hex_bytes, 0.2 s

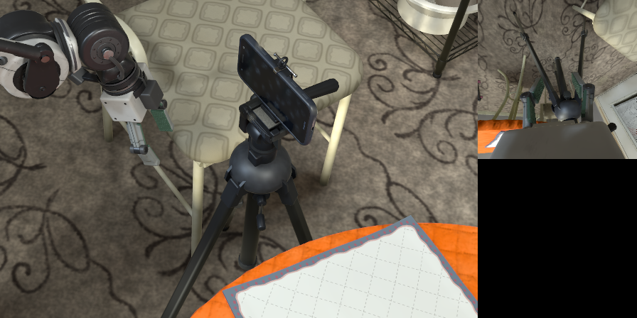R -73 1056 800, 33 95 -3, 28 -7 96, 60. Base. Camera 1845, 5 81 59, 100 -6 0

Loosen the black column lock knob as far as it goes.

7ED84E85A7D86688C3AE6800800800
